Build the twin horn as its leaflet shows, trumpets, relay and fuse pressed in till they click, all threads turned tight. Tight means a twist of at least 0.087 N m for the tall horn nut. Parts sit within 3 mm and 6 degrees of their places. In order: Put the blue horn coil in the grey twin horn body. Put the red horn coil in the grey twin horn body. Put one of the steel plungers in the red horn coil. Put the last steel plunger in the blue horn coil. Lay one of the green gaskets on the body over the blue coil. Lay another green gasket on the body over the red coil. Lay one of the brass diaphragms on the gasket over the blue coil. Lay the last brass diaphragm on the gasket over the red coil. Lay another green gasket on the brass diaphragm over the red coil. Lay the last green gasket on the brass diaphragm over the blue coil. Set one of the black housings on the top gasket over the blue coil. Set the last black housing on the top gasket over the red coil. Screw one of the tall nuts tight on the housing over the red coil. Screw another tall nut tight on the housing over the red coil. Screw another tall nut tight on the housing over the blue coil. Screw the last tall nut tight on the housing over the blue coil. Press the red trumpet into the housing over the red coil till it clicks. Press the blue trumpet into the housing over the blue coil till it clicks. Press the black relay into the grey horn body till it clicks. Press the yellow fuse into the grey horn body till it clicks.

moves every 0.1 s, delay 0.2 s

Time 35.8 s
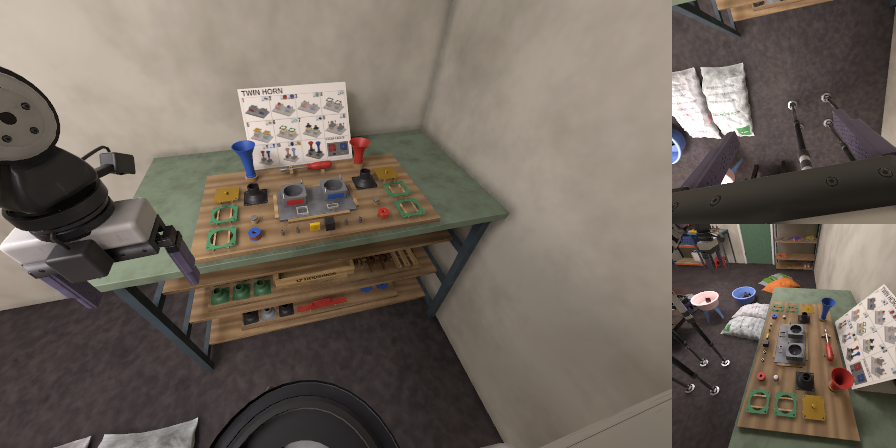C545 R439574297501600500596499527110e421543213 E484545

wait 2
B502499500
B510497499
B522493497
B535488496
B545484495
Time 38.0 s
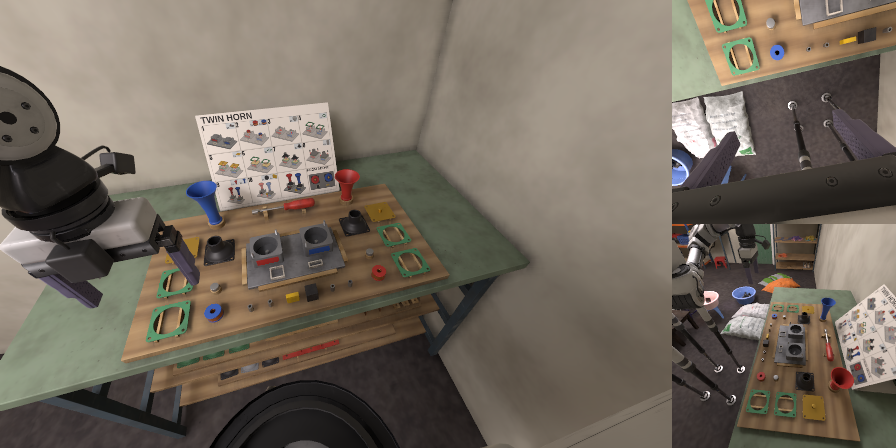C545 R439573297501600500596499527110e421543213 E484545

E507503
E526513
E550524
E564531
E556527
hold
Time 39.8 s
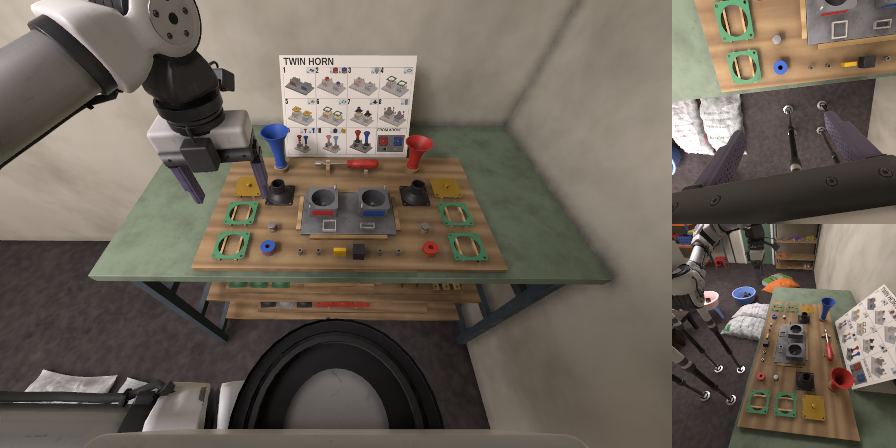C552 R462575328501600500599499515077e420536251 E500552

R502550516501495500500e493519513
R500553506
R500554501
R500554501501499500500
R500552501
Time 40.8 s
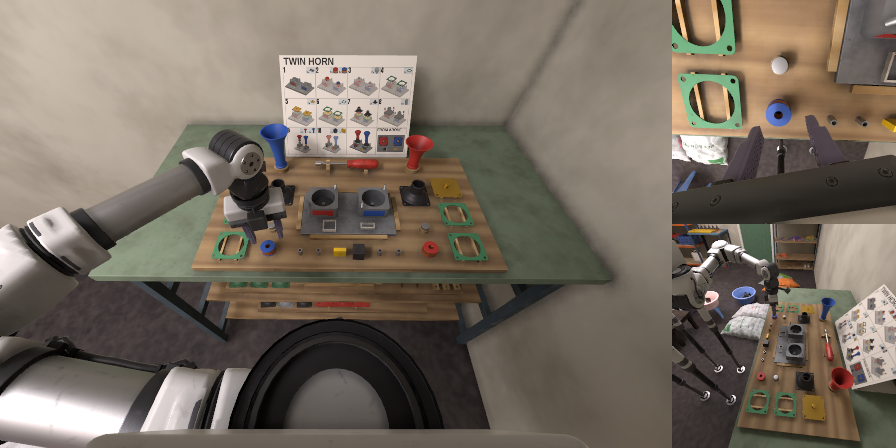C552 R463622336500600500597500525050e415556260 E500552

hold
hold
hold
R496509501
R493518501
R494519501
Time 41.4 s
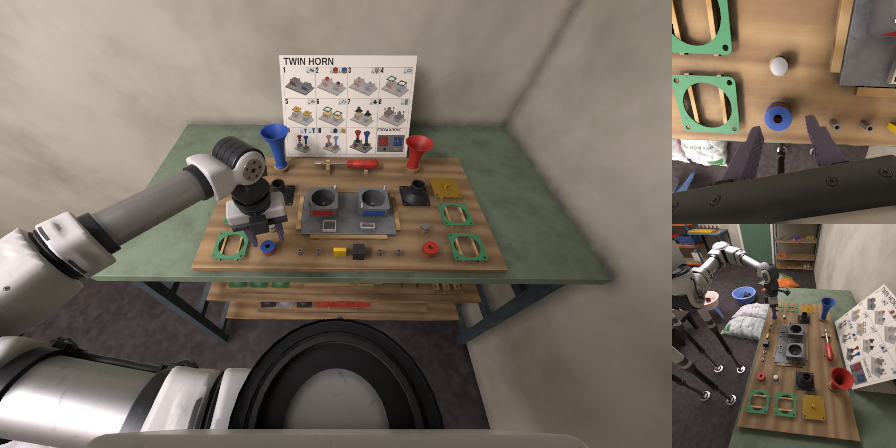C552 R463624336500600501597500525050e415557260 E500552

R498515500500500500480
R500509500
hold
hold
R500500500
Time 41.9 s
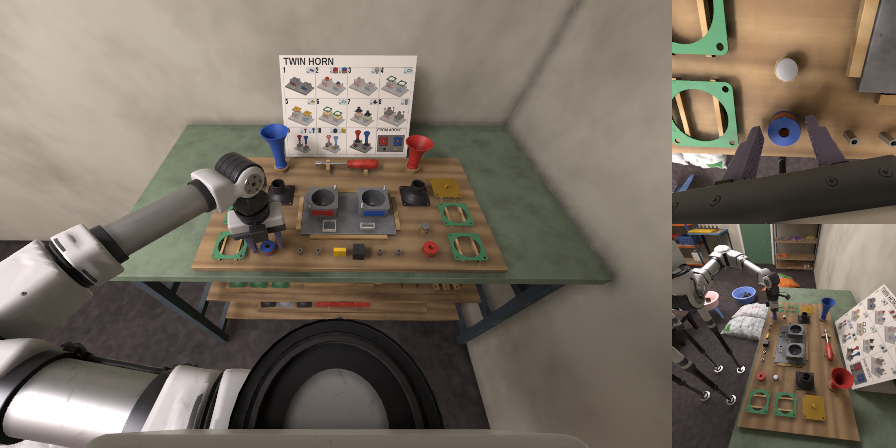C552 R461632336500600500597500525048e414561260 E500552

hold
hold
R500500500500500500495
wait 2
R500493500
R502484501
R513477506
R527475513
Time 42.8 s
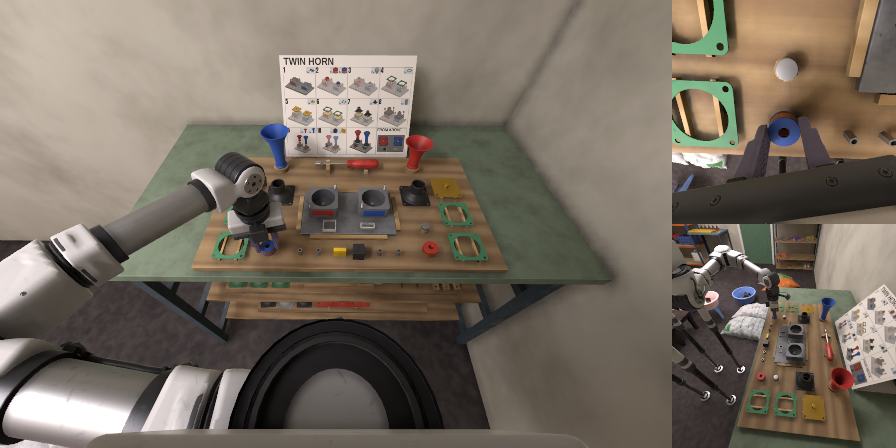C552 R461631336500600500597500525034e414561260 E500552

R538480519
R544487522
R547491524
R547491524500501499500
R547491524
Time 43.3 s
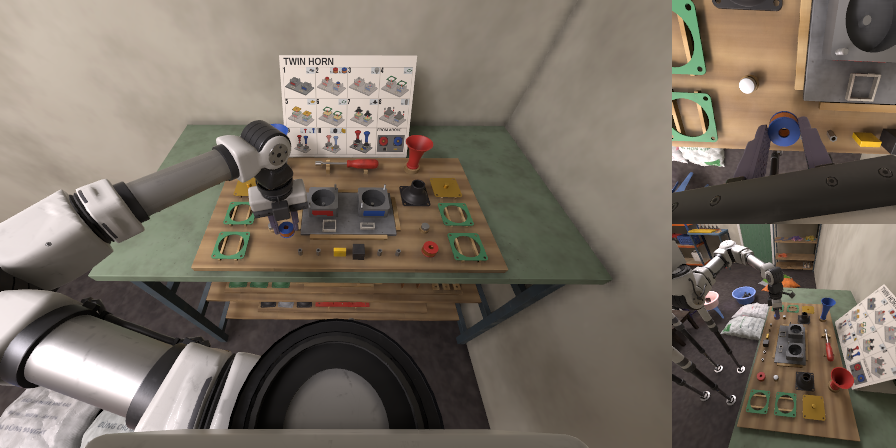C552 R476620344499600500597501525034e418554275 E500552

R547492523
R547492523
R547491523
R547491523
R547493523
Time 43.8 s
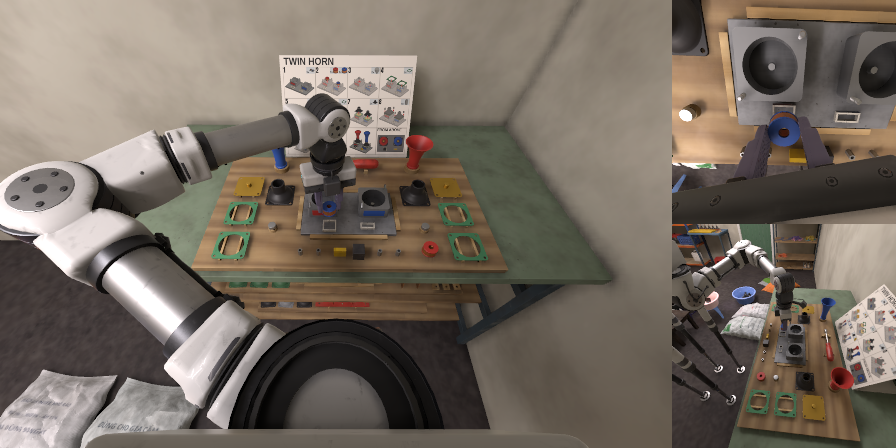C552 R501616357500600500597500524034e431551301 E500552

R545499523
R540505520
R527511513
R513514507
R504509502
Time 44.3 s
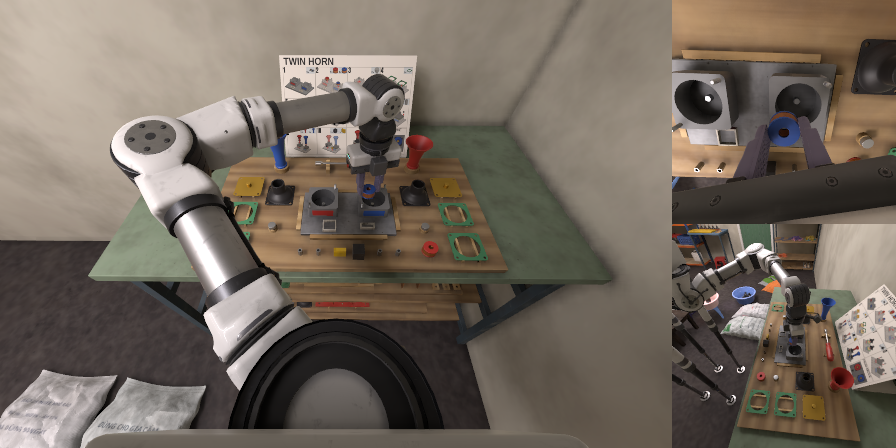C552 R525614369500600500597500524034e450551320 E500552

R500503501
hold
hold
R498508501
R498517502
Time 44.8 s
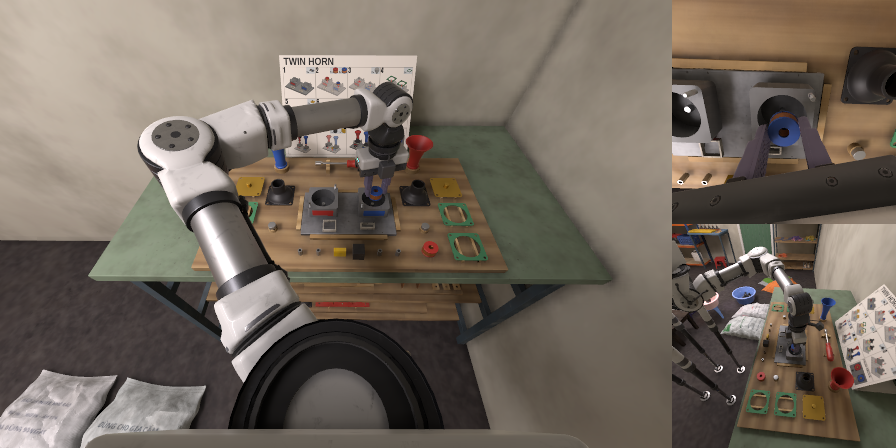C552 R529618370500600500597500524034e453553323 E500552

R498519502
R499516501
R500513500
R501512500
R500507500
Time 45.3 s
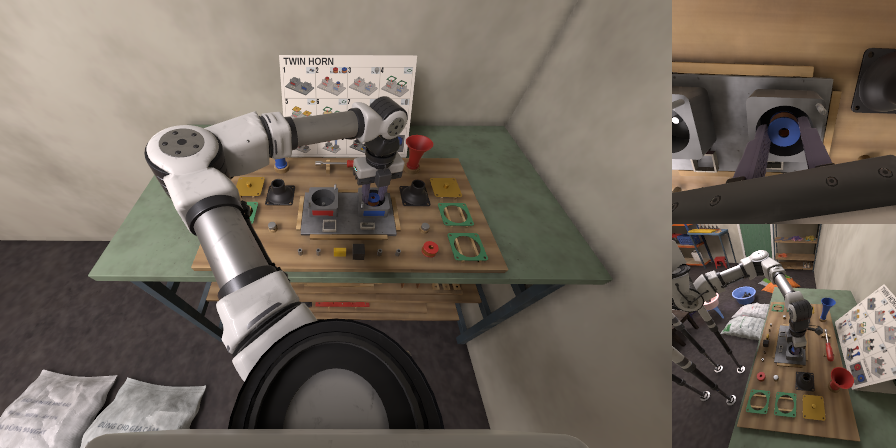C552 R528627371500600500597500524034e452557324 E500552

hold
hold
R500500500500499500510
R500500500500499500505
hold
hold
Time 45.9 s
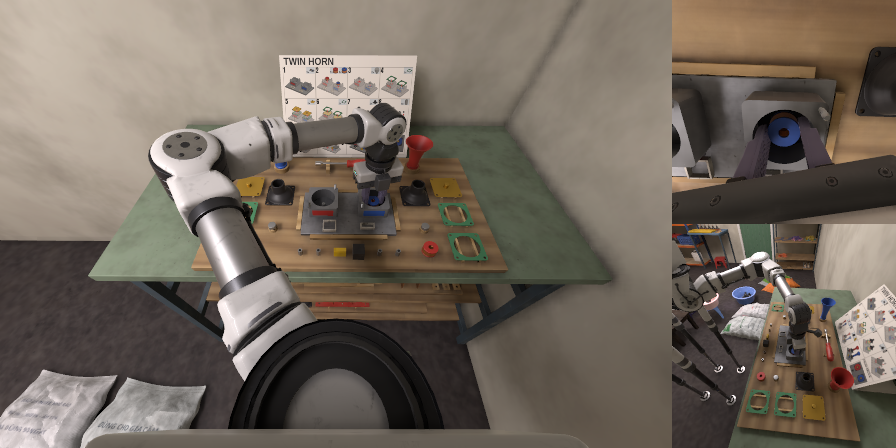C552 R528629371500600500597500524034e452558324 E500552

R500492500
R500477500
R507471492
R520477478
R530490467500501500511
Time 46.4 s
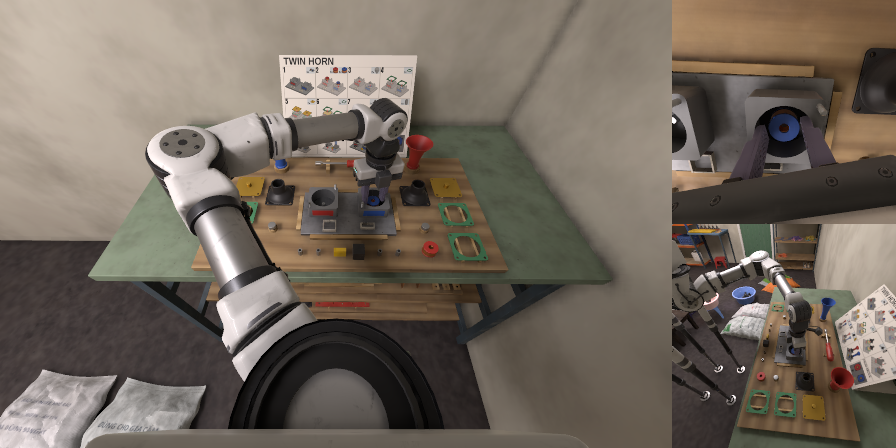C552 R529623371500600500597500525039e453554323 E500552

R535502462
R536509460
R536511459
R535511460
R534511462
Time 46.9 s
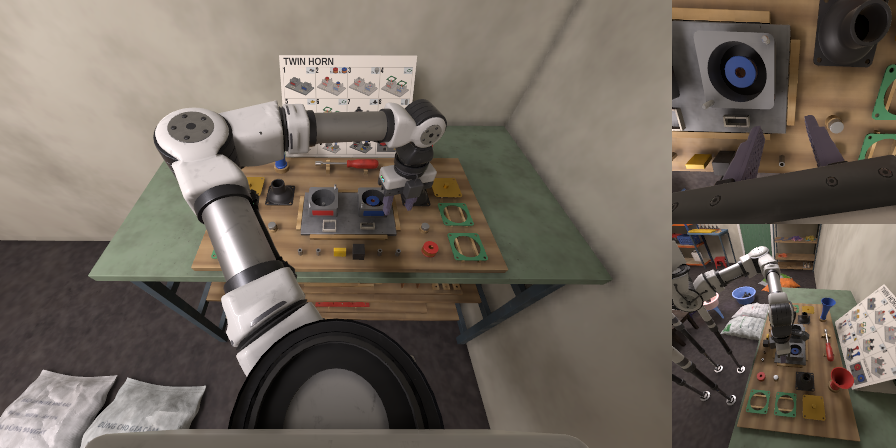C552 R544620354500600501597500524050e458551326 E500552

R529511469
R520510478
R511508488
R505504495
hold
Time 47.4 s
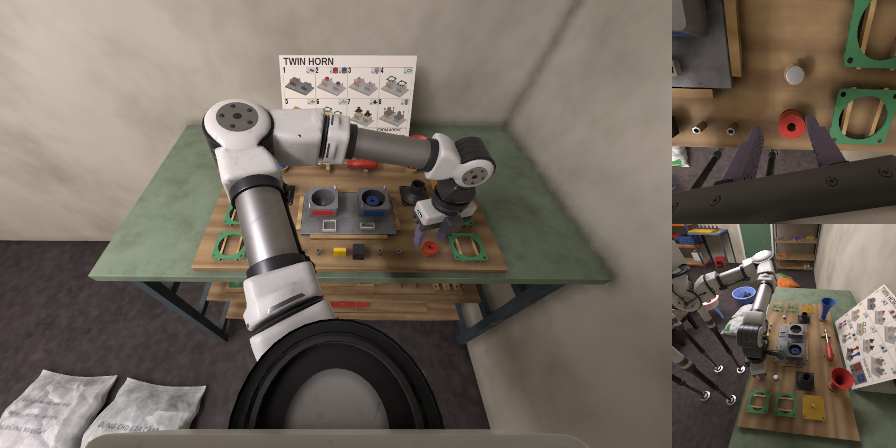C552 R559626337500600500597500524050e471552332 E500552

hold
hold
R500504501
R501509501
R502512501
R501511501500499500480
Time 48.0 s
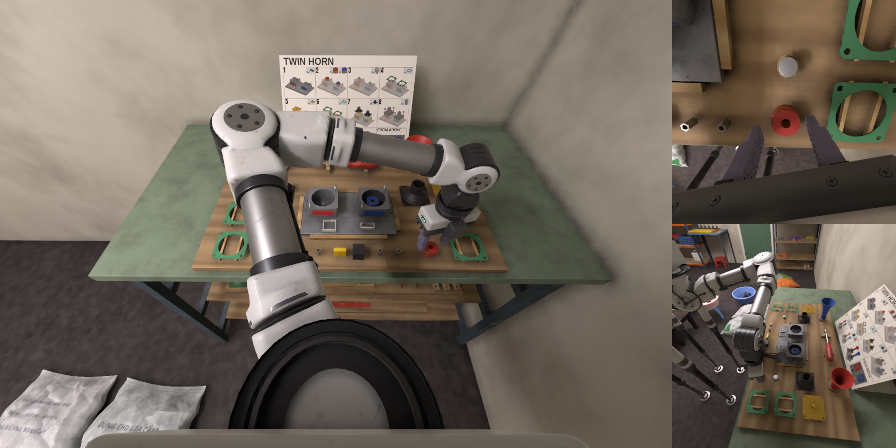C552 R561627335500600500597500524050e472553333 E500552

R501506501
R500503500
R500501500
hold
hold
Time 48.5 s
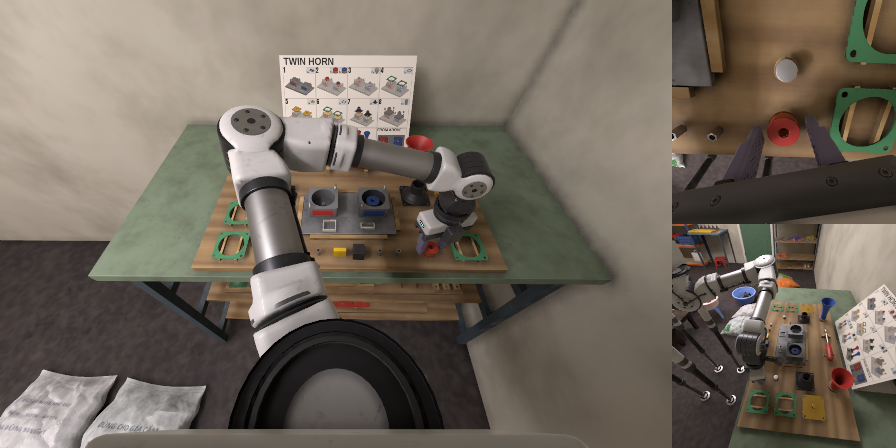C552 R561632336500600500597500525043e473555334 E500552

hold
hold
R500492500
R498484501
R487477506
R473474513
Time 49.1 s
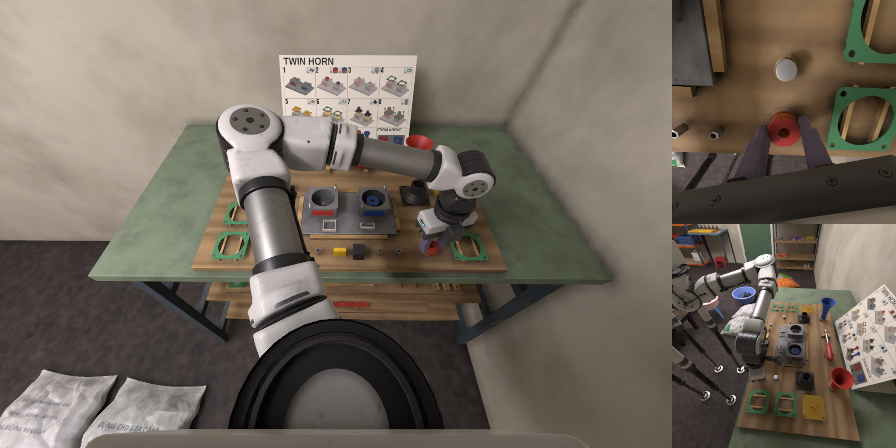C552 R561630336500600500597500525034e473554333 E500552

R462478520
R456485524
R454489525
R453489525
R453489525
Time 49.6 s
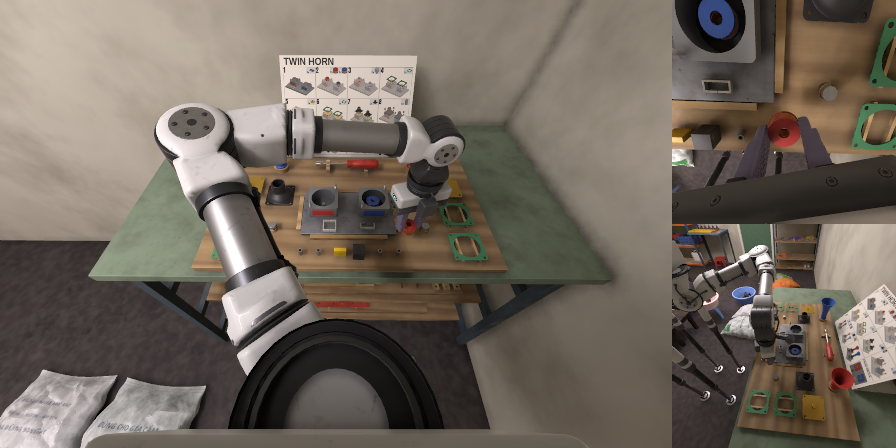C552 R544619345501600500597499525034e458550326 E500552

R453490525
R453490525
R453490525
R453491525
R454493525
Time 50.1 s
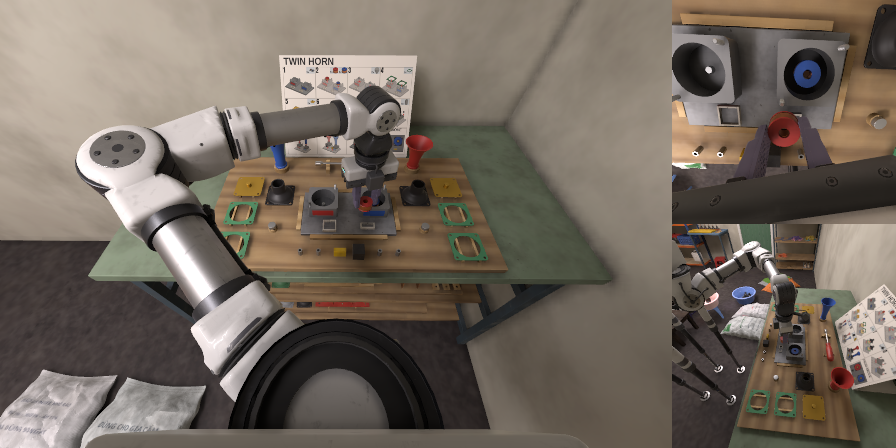C552 R518614359501600500597499525034e442550313 E500552

R457502524
R461511521
R475517513
R489517505
R498511501
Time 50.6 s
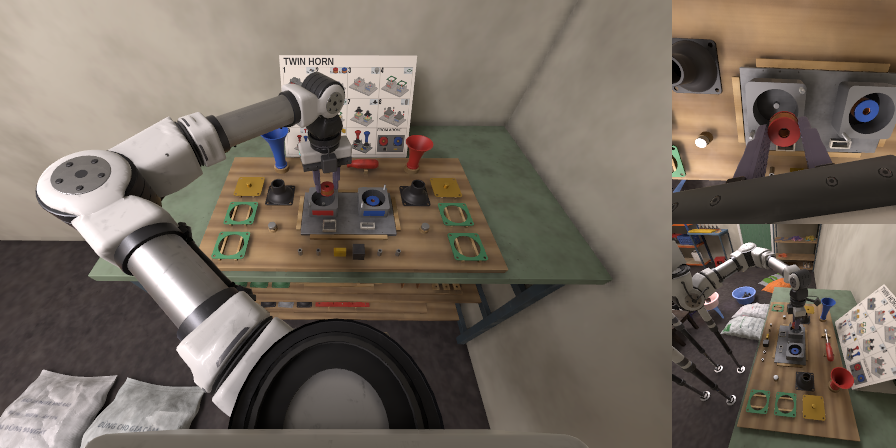C552 R495616371501600500597499525034e433555305 E500552

hold
hold
hold
R500508500
R500516501
R500518501
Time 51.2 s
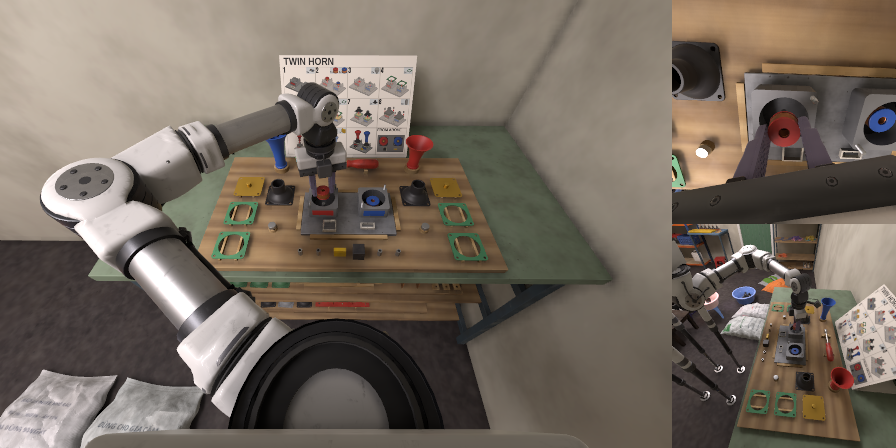C552 R494619371500600500597500525034e433556305 E500552

R500515500
R500513499
R500512500
R500507500
R500502500
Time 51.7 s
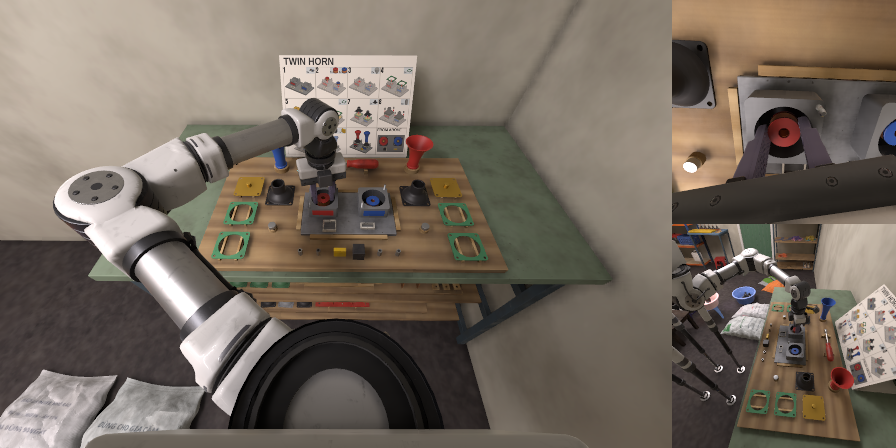C552 R494627371500600500597500525034e433560306 E500552

hold
hold
R500501500500500500510
R500501500500500500505
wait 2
R500492501
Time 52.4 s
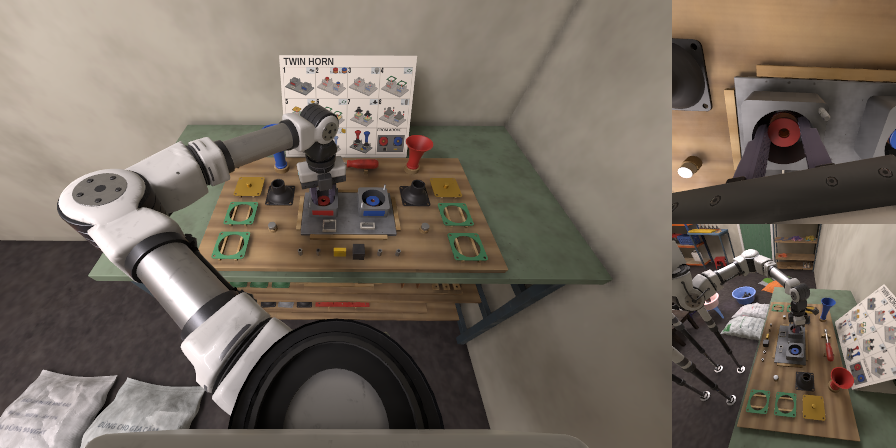C552 R494629371500600500597500525039e433561306 E500552

R500477500500501500500
R494465496
R482462490
R468472482500500500493
R458486477
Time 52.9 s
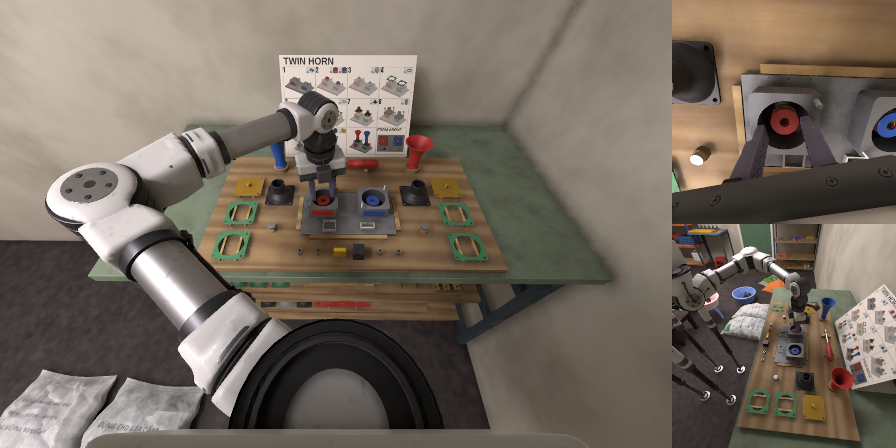C552 R493620371500600500597500524039e432557304 E500552

R454498474e478497457
R454506474
R458515476
R465525481
R476529487
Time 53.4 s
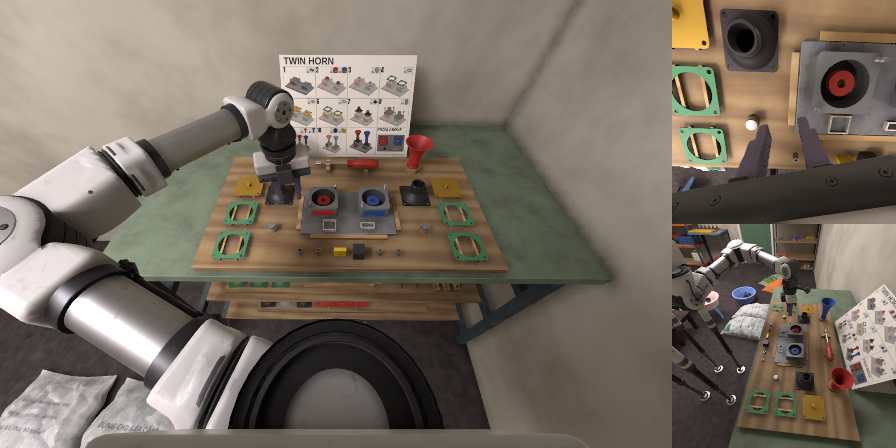C552 R472613359500600501597499524032e421553284 E500552

R488526494
R496517498
R500508500
hold
hold
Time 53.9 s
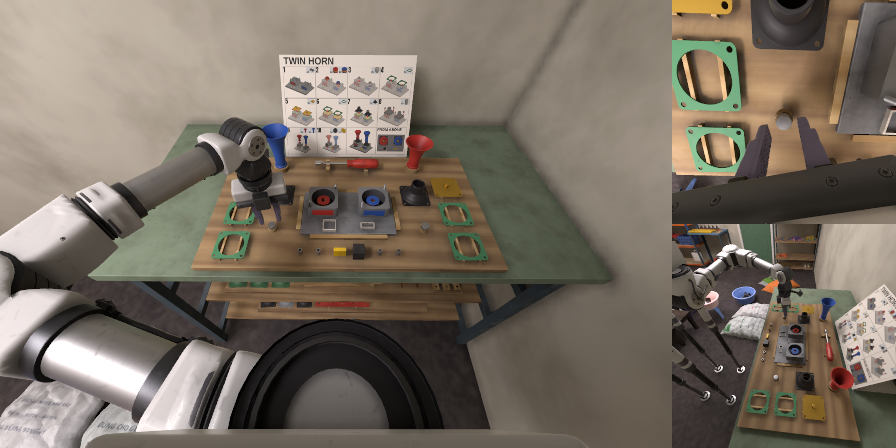C552 R461626353500600500597500524032e417560274 E500552

hold
R500504500
R500508500
R500510499
R500509499500500500483
R499506500
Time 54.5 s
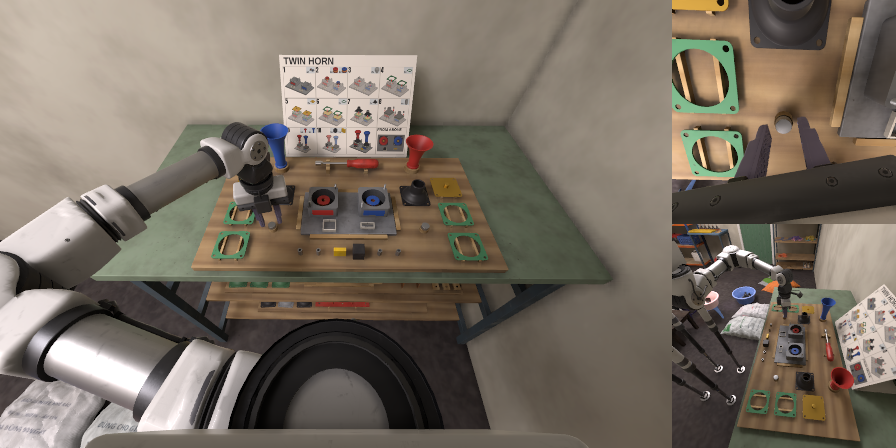C552 R461629353500600500597500524032e417561275 E500552

R499503500
R500501500
hold
hold
R500500500500500500496
